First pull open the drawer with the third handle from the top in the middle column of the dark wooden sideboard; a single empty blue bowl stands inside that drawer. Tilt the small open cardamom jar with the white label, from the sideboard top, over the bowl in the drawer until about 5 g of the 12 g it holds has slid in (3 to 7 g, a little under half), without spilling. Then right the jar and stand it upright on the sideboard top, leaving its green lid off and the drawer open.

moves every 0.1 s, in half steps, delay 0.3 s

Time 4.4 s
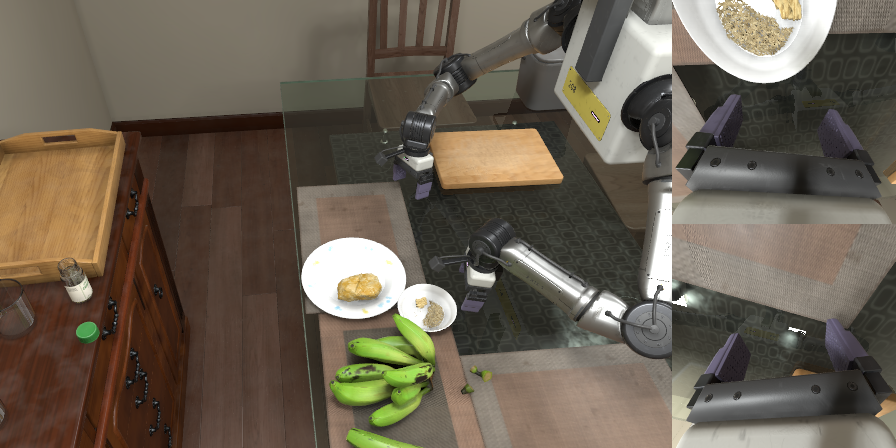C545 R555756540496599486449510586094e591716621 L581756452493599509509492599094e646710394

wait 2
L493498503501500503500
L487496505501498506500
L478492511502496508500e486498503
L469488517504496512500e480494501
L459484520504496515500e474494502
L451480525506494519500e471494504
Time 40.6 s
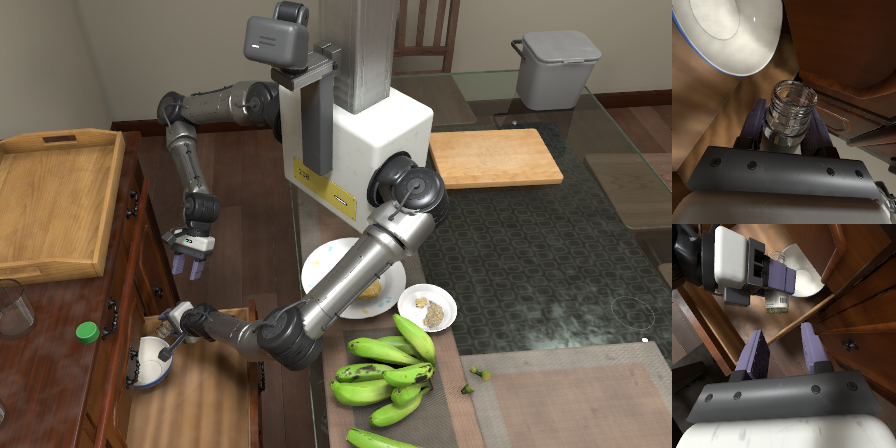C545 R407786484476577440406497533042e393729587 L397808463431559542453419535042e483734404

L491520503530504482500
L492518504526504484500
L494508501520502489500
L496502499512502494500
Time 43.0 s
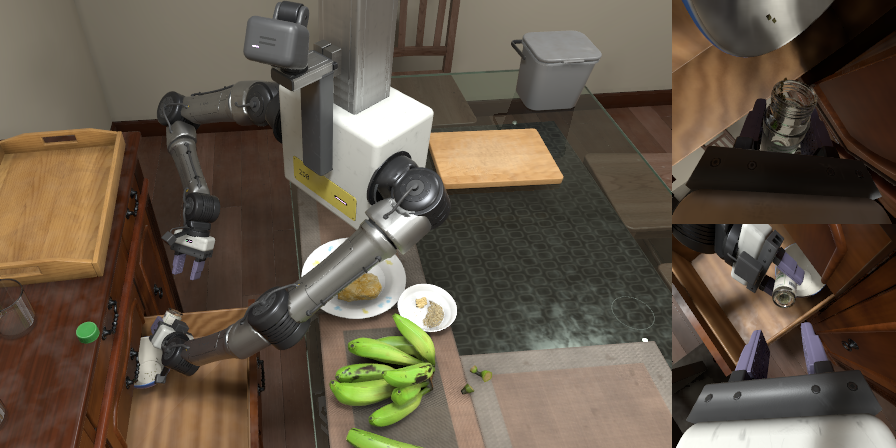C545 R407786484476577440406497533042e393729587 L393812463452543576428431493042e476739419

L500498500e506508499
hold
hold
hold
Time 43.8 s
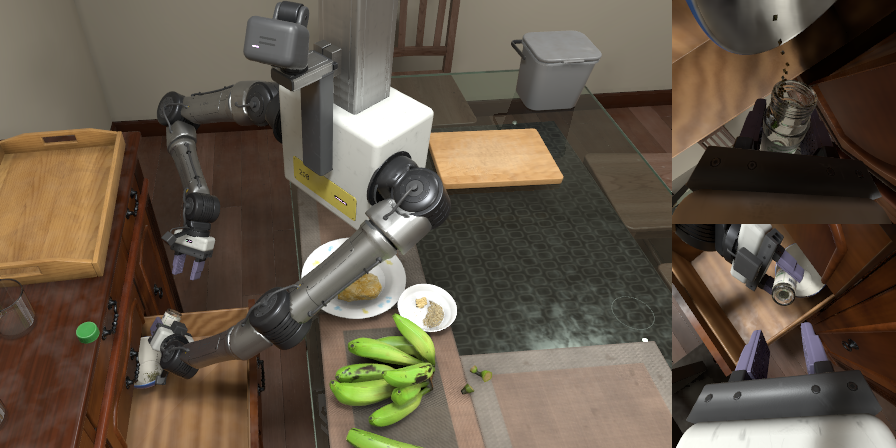C545 R407786484476577440406497533042e393729587 L393812463452540578426433490042e477741420

L502506501487500508500
L502510504479500512500
L505510506471500517500
L505508506468500519500
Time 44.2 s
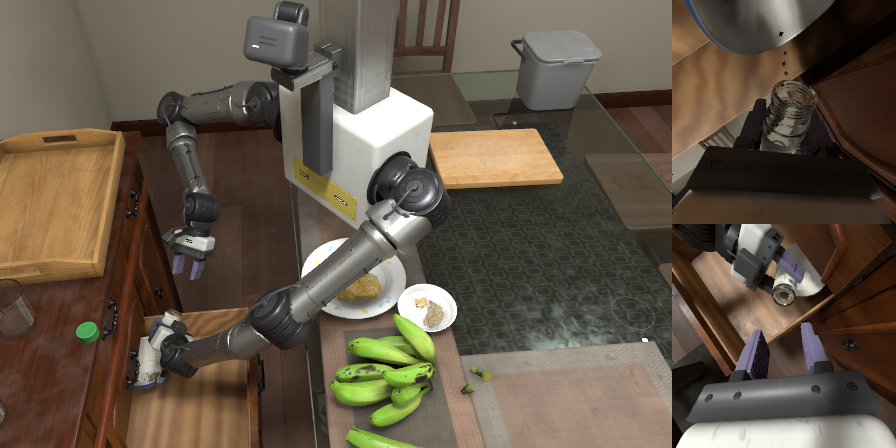C545 R407786484476577440406497533042e393729587 L393812463452541578427432491042e477741419

L508500503466498521500
L507490500466496521500
L509482497468496519500
L509478497468496519500
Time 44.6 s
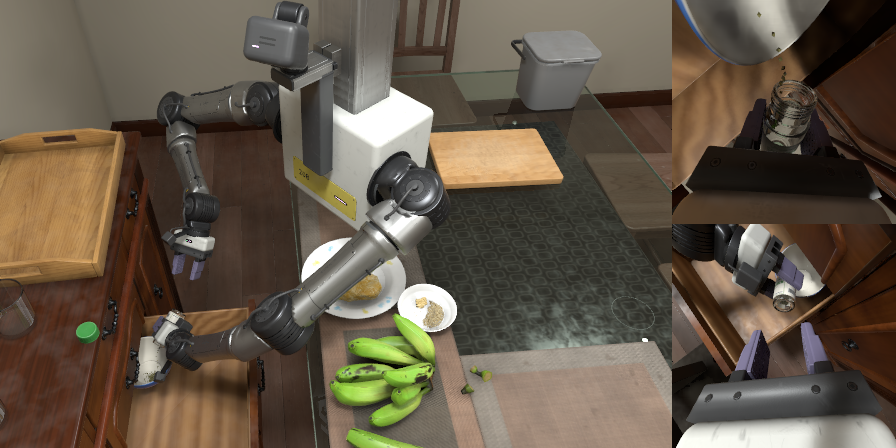C545 R407786484476577440406497533042e393729587 L393814464447549569435424504042e478739415

L509476494466494521500
L509478494466494521500
L509478494468494519500
L508476491467494516500
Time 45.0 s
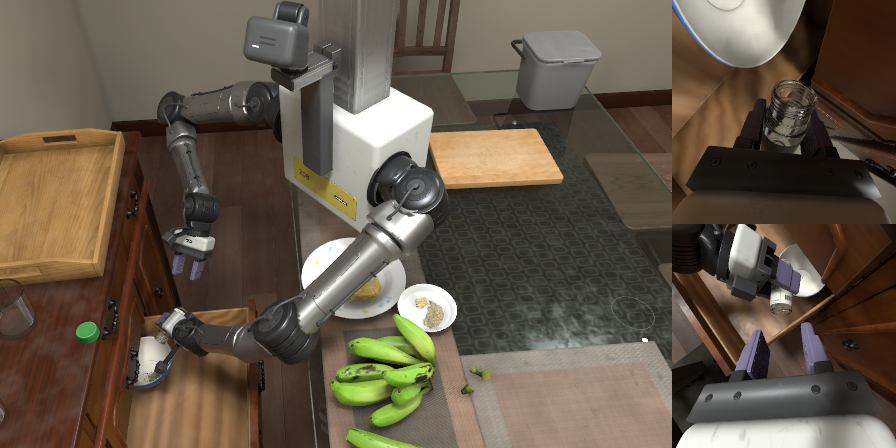C545 R407786484476577440406497533042e393729587 L395811464438556555445419522042e481736407

L508472491467494516500e500484486
L507472490469496517500
L506480492476496513500
L503488495485496507500
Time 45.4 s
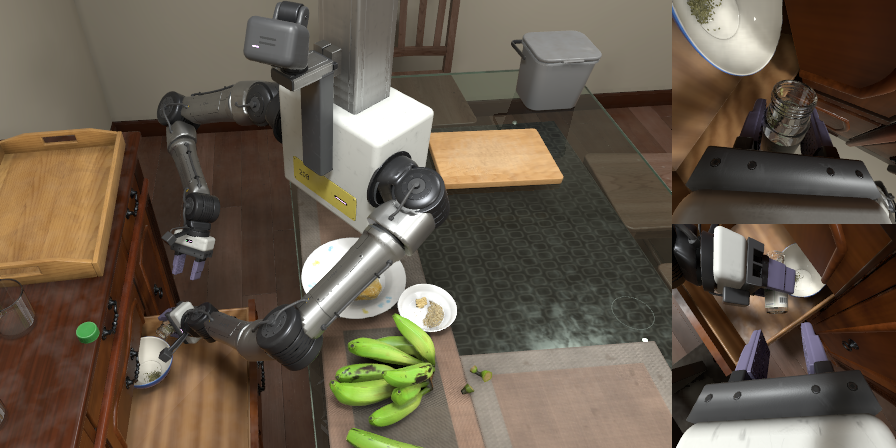C545 R407786484476577440406497533042e393729587 L397807462428559537455420539042e483733403

L501494498493498503500
hold
L500500500
L500500500500500500500
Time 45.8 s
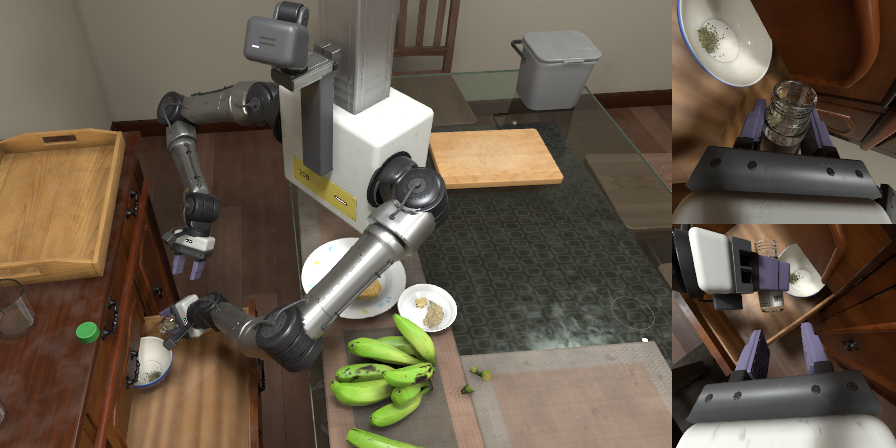C545 R407786484476577440406497533042e393729587 L399802460422558525460424552042e483731401

hold
hold
L500500500
hold
